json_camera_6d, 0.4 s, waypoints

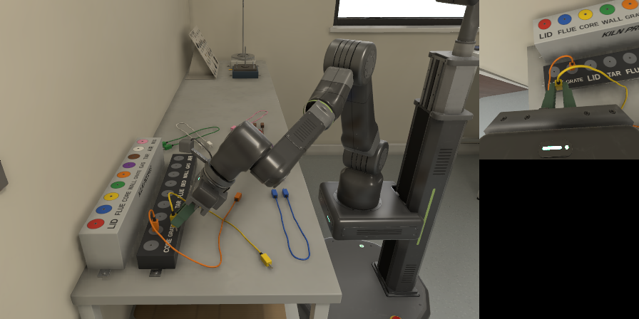R -130 126 758, -63 69 35, 7 -40 91, 13. Base. Camera 567, 0 -89 -46
{"arm": {"position": [-0.130, 0.126, 0.758], "rotation": [-0.772, -0.601, -0.206, 0.067, -0.399, 0.914], "gripper": 0.013}, "base": [0.000, 0.000, 0.000]}

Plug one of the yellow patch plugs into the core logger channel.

{"arm": {"position": [-0.160, 0.137, 0.767], "rotation": [-0.703, -0.630, -0.332, -0.010, -0.457, 0.889], "gripper": 0.000}, "base": [0.000, 0.000, 0.000]}
